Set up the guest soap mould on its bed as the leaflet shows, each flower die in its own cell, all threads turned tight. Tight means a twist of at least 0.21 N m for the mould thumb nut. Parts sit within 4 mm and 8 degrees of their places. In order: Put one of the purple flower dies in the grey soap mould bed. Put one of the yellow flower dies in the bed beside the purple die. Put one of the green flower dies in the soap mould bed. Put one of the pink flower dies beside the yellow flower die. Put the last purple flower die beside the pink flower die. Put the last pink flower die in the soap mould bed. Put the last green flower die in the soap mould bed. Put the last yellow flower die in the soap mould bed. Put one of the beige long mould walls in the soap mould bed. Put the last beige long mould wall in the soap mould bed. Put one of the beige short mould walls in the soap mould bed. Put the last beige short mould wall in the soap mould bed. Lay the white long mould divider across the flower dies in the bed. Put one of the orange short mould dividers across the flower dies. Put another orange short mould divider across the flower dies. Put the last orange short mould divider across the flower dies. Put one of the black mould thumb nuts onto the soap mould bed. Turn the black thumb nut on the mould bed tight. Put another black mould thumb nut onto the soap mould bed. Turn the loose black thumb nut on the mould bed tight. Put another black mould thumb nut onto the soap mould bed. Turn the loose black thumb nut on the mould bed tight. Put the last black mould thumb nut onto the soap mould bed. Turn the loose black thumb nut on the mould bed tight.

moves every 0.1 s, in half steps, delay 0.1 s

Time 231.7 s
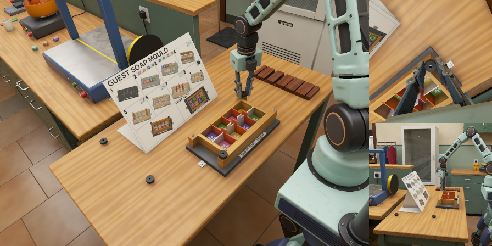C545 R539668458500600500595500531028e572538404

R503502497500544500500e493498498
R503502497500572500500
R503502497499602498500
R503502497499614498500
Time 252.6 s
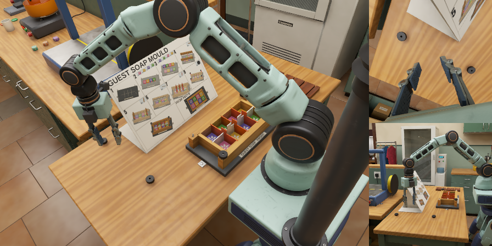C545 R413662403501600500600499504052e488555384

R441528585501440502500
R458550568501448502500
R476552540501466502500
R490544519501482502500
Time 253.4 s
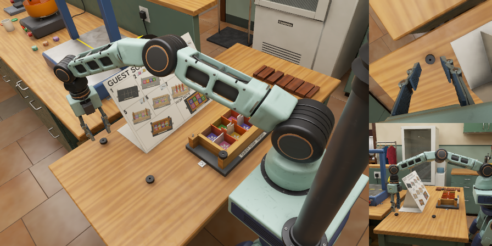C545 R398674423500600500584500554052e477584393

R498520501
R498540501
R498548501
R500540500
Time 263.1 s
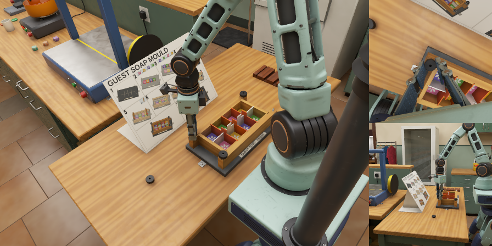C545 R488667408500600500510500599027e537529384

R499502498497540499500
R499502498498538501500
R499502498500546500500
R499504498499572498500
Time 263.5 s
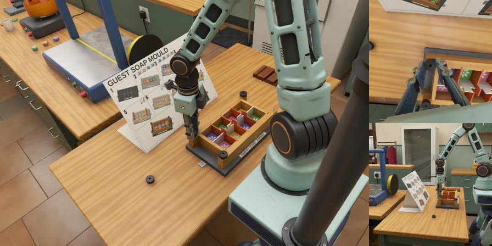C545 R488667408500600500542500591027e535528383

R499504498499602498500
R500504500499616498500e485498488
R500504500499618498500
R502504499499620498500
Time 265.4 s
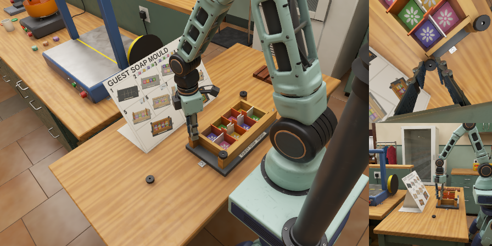C545 R487667408499600500531500405027e526527373

R502504499498382501500
R500500500499384503500
R500498500501384502500
R500500500501382502500
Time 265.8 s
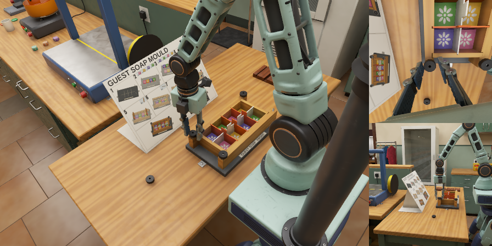C545 R488668407500600499586499448038e528528376

R498500501499384503500
R498500501498382501500
R500500500500384500500
R500500500501384502500e521504524
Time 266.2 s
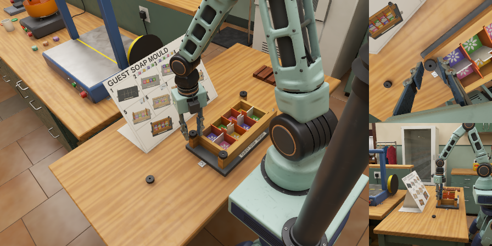C545 R488668407500600499594501535038e532528380

R500500500499384503500
R500500500499384503500
R499500498501384502500
R500500500501382502500
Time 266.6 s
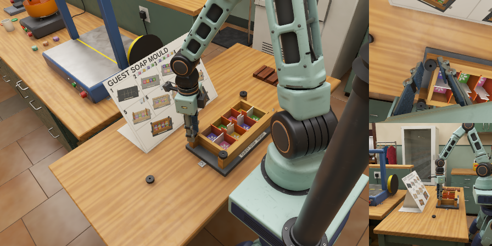C545 R488668408500600499521501598038e536529385

R500500500501382502500
R500500500501382502500
R500498500501382502500e529516534
R498498501501384502500
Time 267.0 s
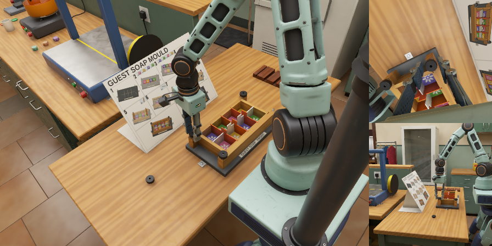C545 R488668407500600499436500577038e541531390

R499500503501384502500
R500500500501382502500
R500500500501384502500
R500500500501400502485
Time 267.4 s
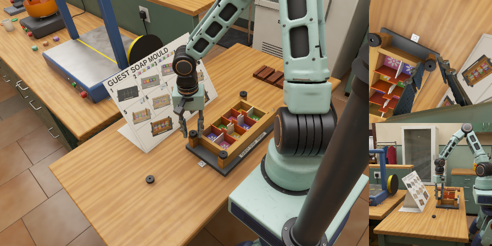C545 R488668408500600499400500497038e549535399

R500502500500482500500e508508510
R500502500499572498500
R499500498499612498500
R499500498499620498500
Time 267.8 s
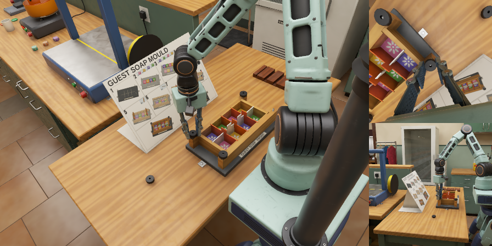C545 R488668408500600499402500481027e550537401

R499500498499620498500
R499500498499616498500
R499502498499618496500
R499502498499618496500e472490476
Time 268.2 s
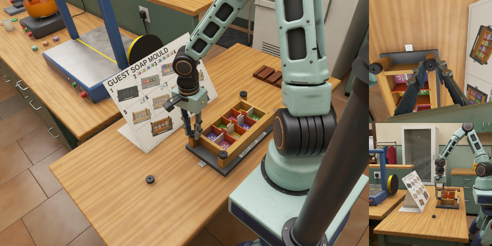C545 R488668408499600500425499566027e543532391

R499502498499616496500
R499502498497618497500
R501502497497616499500
R501502497499620498500
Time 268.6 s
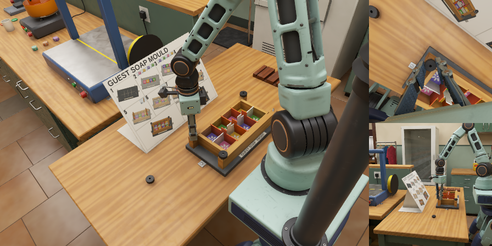C545 R488668408500600500504500600027e537529385

R501502497499618498500
R502502499497618499500
R502502499497616499500e486500490
R502504499499620498500
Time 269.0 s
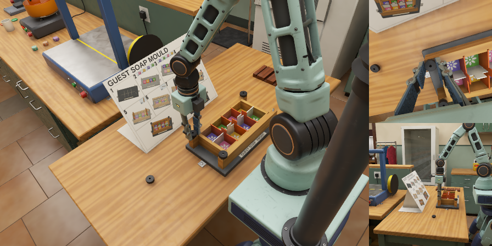C545 R488668408499600500581501559027e532528380

R502504499499616498500
R502504499499616496500
R504504499499618496500
R504504499499620498500
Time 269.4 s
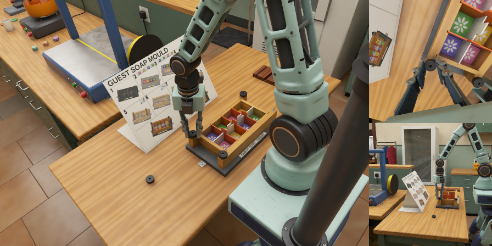C545 R488668408499600500597501474027e529528377

R504504499499618498500e486502490
R504504499499602496511
R504504499499518498500
R502502499499430498500
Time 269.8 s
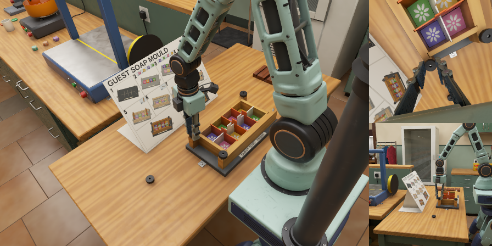C545 R488668408499600500543500410028e526527374

R501500502500390500500
R500500500498382501500
R500500500498382501500
R498500501499382503500
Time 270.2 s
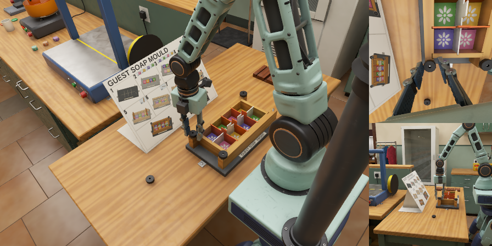C545 R488668407500600499591500458038e528528376

R498500501499382503500
R500500500501384502500e521504522
R500500500501384502500
R500500500500382500500
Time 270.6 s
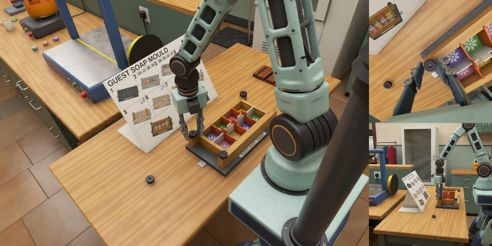C545 R488668408500600500590500544038e532528380

R499500498500382500500
R499500498499382503500
R500500500499382503500
R500498500501382502500
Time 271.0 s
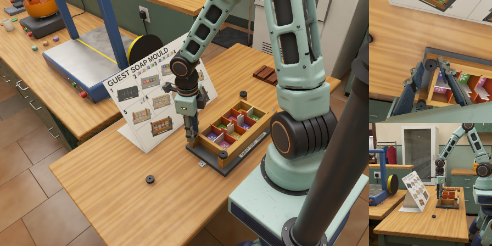C545 R488668407500600499521501598038e536529385

R498498501501384502500
R500500500500384500500e527514535
R501500502501384502500
R498500501501382502500
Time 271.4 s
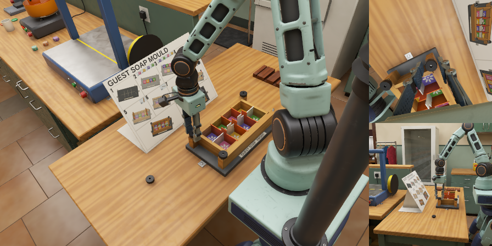C545 R488668407500600499436501577038e541531391

R499500498501382502500
R500500500501384502500
R500500500501382502500
R500500500501390502500
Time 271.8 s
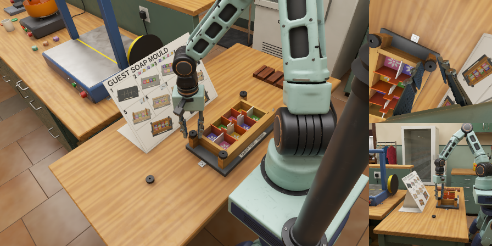C545 R488668407500600500400500498038e548535398

R498500501500434500500
R500500500500478500500
hold
hold
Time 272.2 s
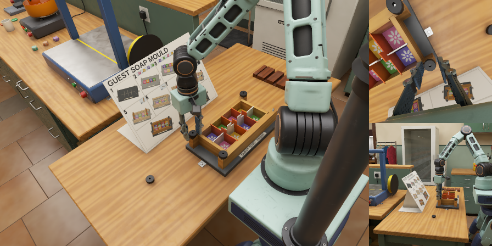C545 R488668407500600499415500448038e552539404

R500502500500552500486
R500502500499600498500e474478469
R500500500499614498500
R500500500499616498500
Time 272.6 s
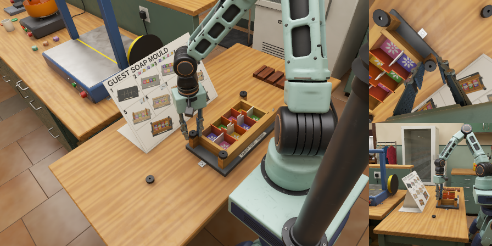C545 R488668407500600500404500472035e549537400

R500500500499618498500
R500500500499620498500
R500500500499618498500
R502500499499618496500
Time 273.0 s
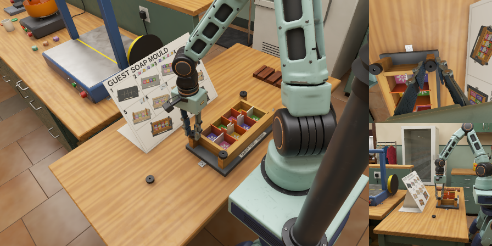C545 R488668407499600499425500566028e543532392

R502500499499616496500
R502500499499618496500e480492479
R504502499499616498500
R504502499499616498500
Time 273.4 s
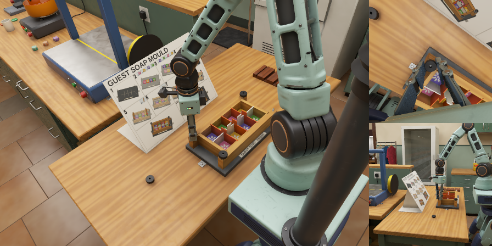C545 R488668408500600500506500600028e537530386

R503502497499618498500
R503502497497618497500
R503502497497616497500
R503502497499618498500
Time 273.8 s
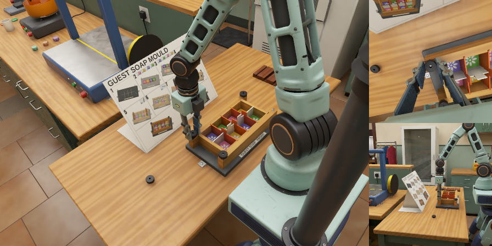C545 R488668408499600500581501559028e532528381

R503502497501616497500
R503502497499616496500e485500488
R503502497499618496500
R503502497499618498500
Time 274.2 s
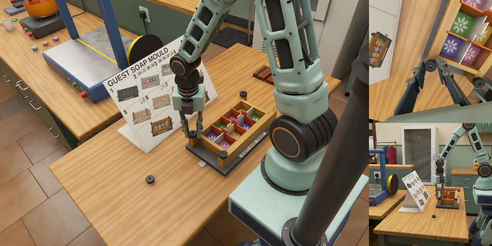C545 R488668408499600500596501473028e529528377

R503502497499618498500
R503502497499600498510
R501502497499520498500
R500502500499430498500
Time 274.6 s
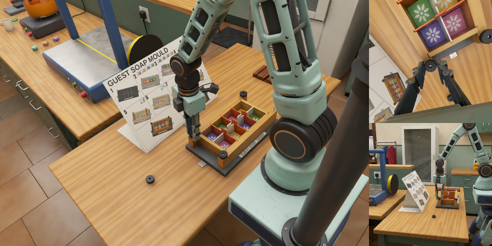C545 R488668407499600500543500410032e526527373

R501500502500388500500
R500500500498382501500e519502523
R500500500498380501500
R499502503499382503500
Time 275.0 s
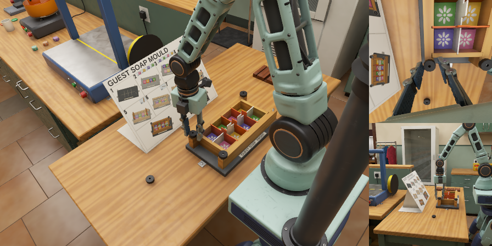C545 R488668407500600499591500458038e528528376

R498500501501382502500
R500500500501382502500
R500502500499380503500
R500500500499382503500
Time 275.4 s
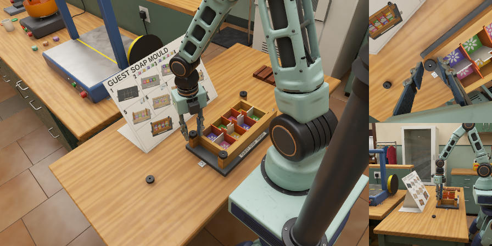C545 R488668407500600500589500545038e532528380

R498500501500384500500e520506527
R498500501500384500500
R500500500499384503500
R500500500499384503500
